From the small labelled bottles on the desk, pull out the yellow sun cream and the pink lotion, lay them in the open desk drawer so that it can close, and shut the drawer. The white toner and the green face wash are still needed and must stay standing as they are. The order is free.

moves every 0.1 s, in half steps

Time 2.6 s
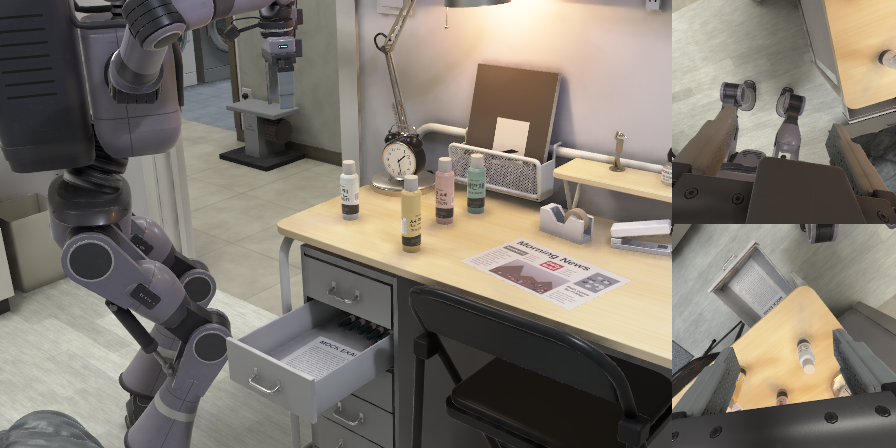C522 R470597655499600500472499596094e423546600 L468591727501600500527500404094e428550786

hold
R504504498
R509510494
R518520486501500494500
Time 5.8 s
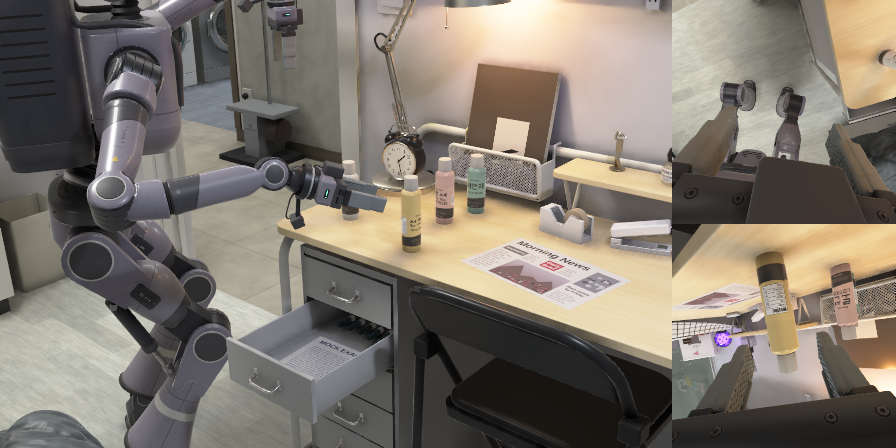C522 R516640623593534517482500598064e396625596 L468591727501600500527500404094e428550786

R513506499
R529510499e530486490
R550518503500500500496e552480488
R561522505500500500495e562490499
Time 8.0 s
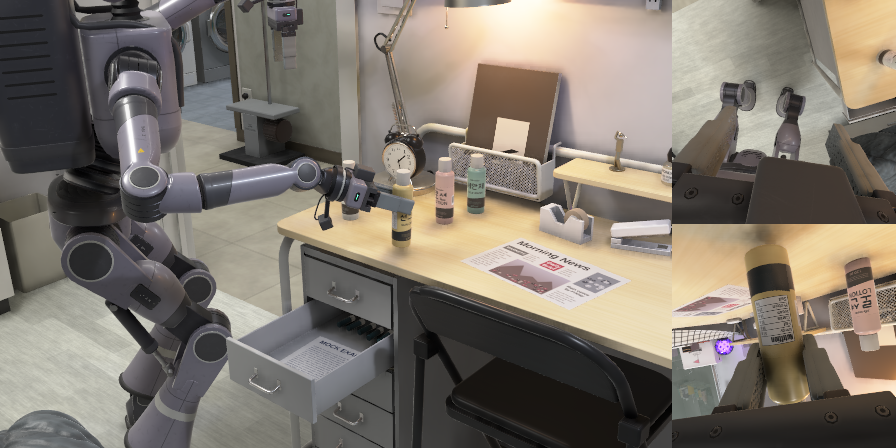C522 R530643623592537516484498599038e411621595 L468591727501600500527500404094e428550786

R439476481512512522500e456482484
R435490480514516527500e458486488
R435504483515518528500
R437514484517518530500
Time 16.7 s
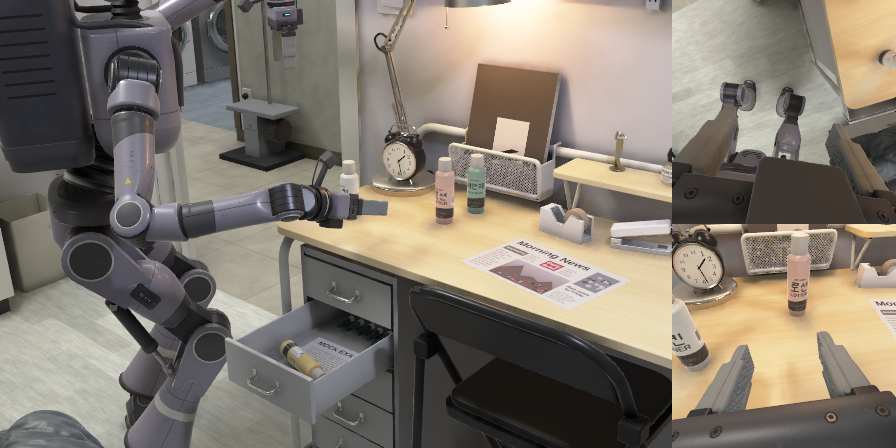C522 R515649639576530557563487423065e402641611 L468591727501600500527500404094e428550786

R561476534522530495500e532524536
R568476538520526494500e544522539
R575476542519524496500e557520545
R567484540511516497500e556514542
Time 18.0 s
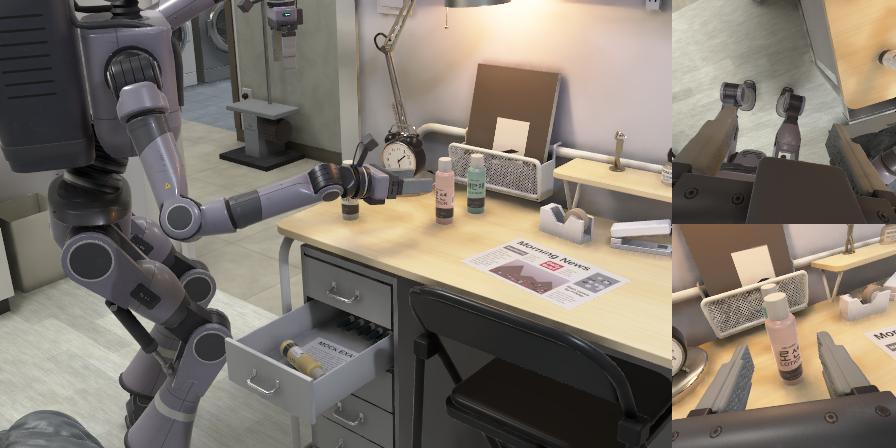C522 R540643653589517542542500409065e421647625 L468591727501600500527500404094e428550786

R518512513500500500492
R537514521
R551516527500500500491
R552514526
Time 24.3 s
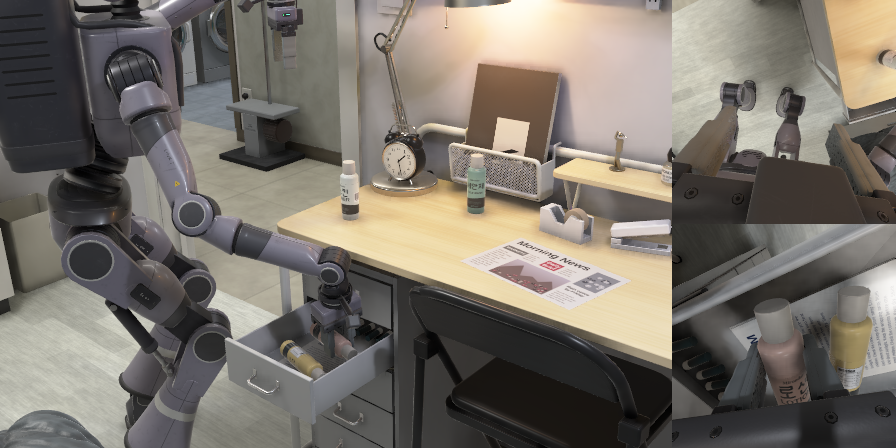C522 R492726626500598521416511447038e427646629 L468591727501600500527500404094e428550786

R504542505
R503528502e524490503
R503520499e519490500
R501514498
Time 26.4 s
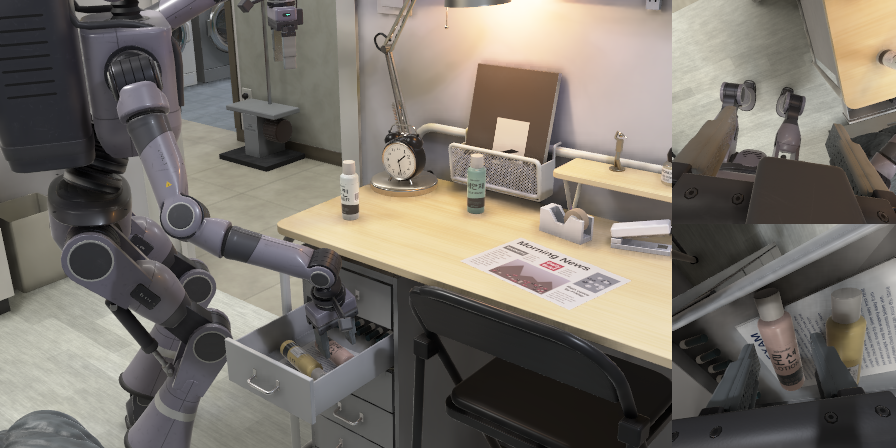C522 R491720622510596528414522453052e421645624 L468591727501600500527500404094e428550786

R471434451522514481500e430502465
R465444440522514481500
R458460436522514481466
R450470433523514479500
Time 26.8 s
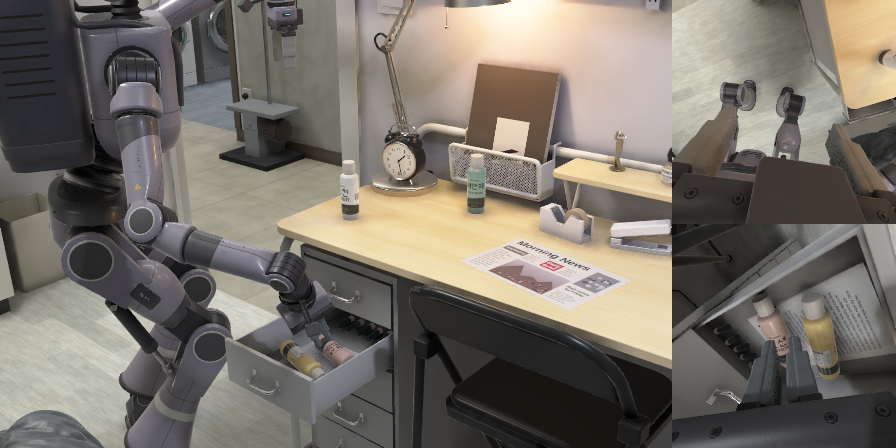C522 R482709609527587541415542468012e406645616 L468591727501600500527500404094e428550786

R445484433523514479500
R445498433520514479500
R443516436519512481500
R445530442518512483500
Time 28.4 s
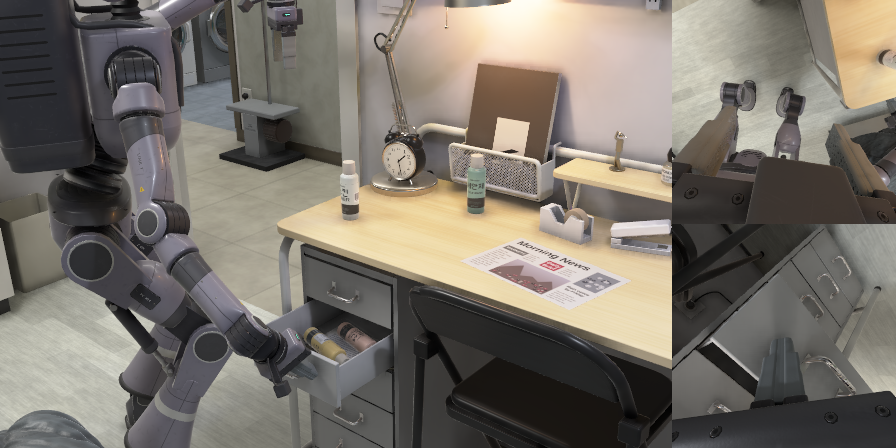C522 R480724605548571551421561490000e411646619 L468591727501600500527500404094e428550786

R565498569
R567498570
R567498570
R567498570
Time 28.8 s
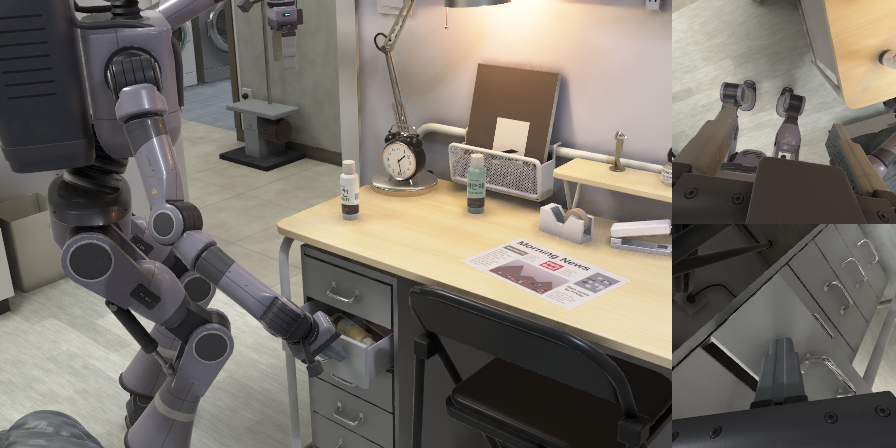C522 R494724620548571551421561490000e416648626 L468591727501600500527500404094e428550786

R561498564e538504533
R555498556e539500532
R543498544
R530498531
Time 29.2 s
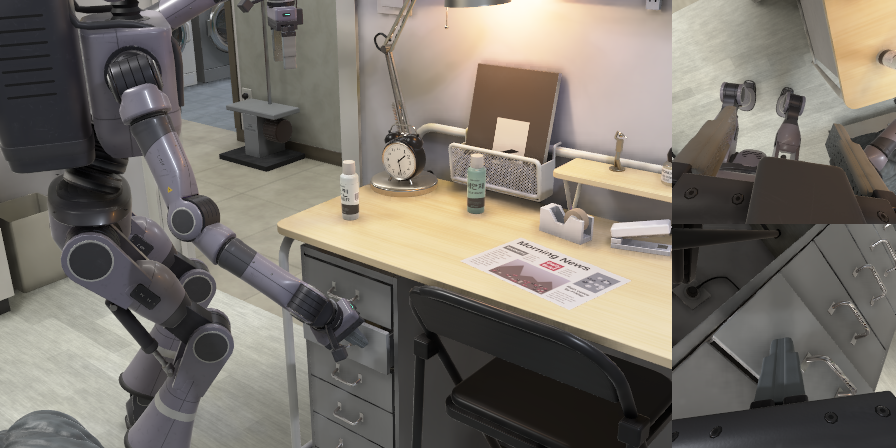C522 R505724632548571551421561490000e424649632 L468591727501600500527500404094e428550786

R519498519
R511500512
R507500507
hold
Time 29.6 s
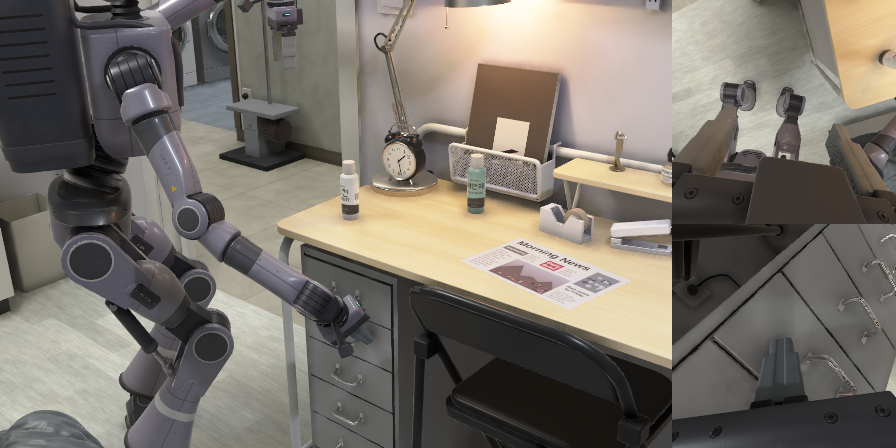C522 R507724634548571552421561490000e426648634 L468591727501600500527500404094e428550786

hold
R502500504
R506500506
R508500510
R510500511
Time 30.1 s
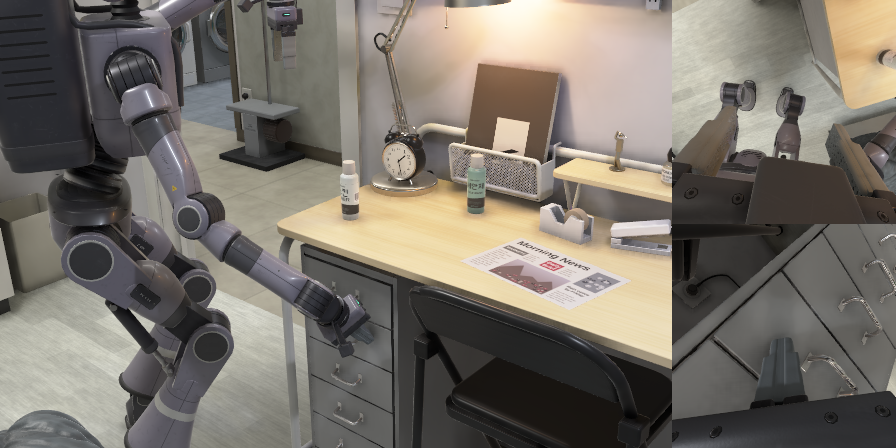C522 R508724634548571551421561489000e426648634 L468591727501600500527500404094e428550786

R500500500500500500500
hold
hold
hold
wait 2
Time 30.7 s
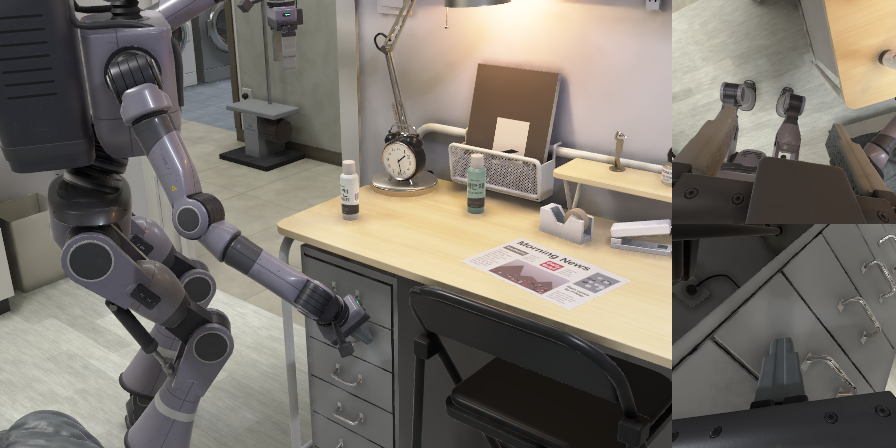C522 R507724634548571551421561489000e426648634 L468591727501600500527500404094e428550786

R495500497501500498500
R489498488501500498512
R474496474
R462490459500500500540
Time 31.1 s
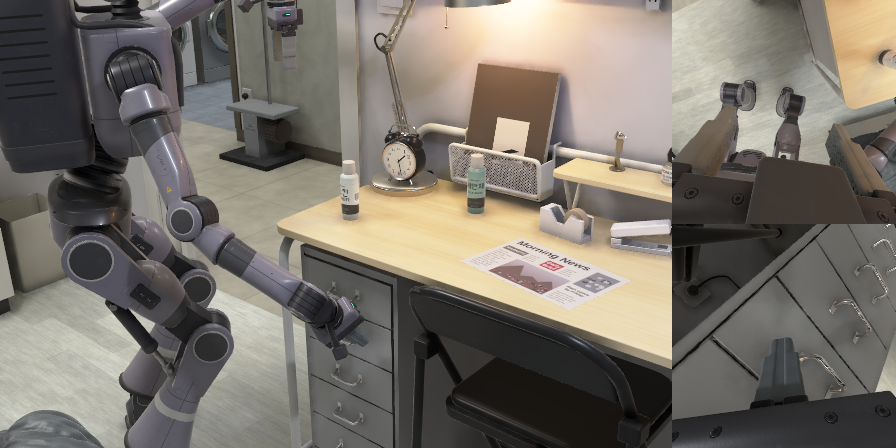C522 R503723630548571552422561489000e423649632 L468591727501600500527500404094e428550786

R449478449500500500540
R445466444500500500540
R452464453500500500540
R463468465500500500540
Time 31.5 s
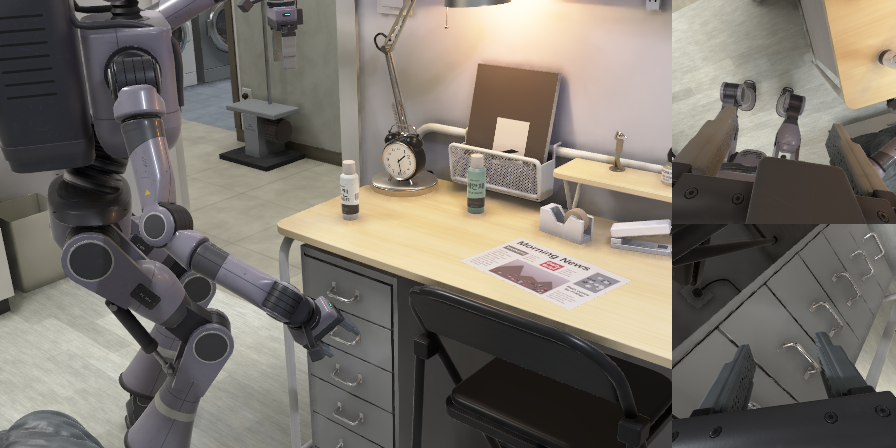C522 R493716619548571551422561489076e411650626 L468591727501600500527500404094e428550786

R474476477500500500528e475500491
R486484484e489500498
R494492494e497500498
R498498499e499500497
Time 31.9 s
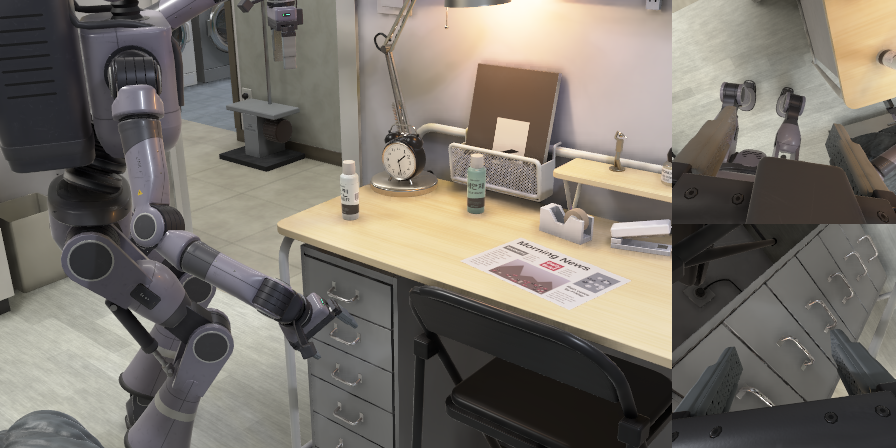C522 R490713616548571551422561489090e407649624 L468591727501600500527500404094e428550786

Re501500498
hold
hold
hold
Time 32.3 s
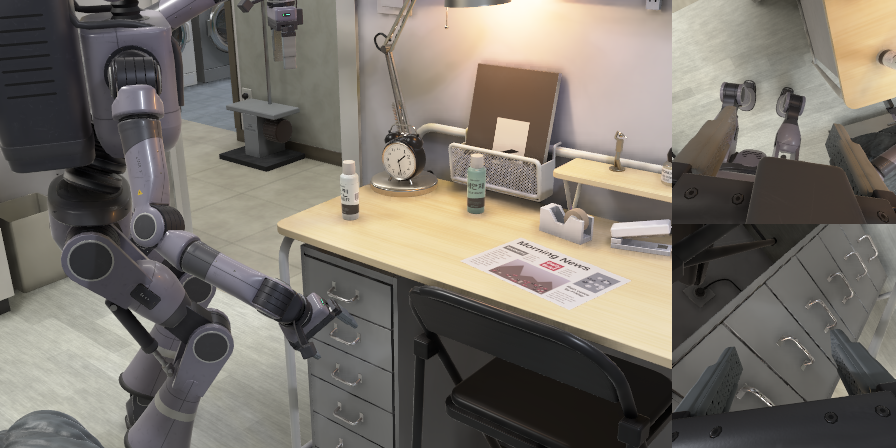C522 R490713616548571551422561489090e407649624 L468591727501600500527500404094e428550786

hold
hold
hold
hold
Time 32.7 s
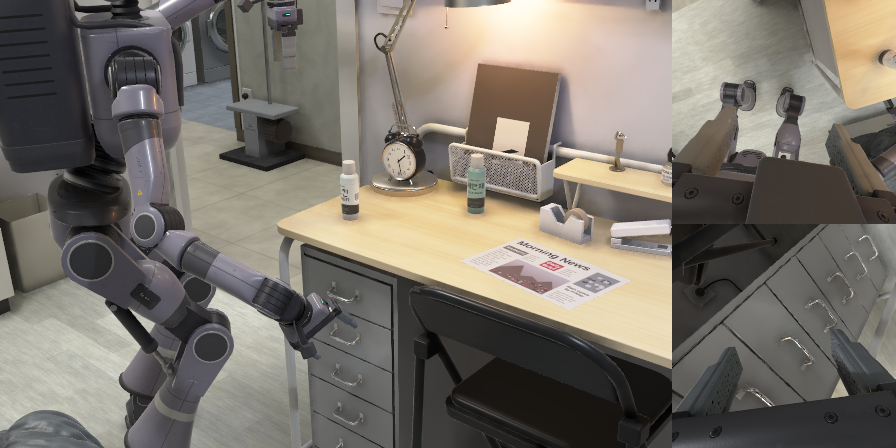C522 R490713616548571551422561489090e407649624 L468591727501600500527500404094e428550786

done
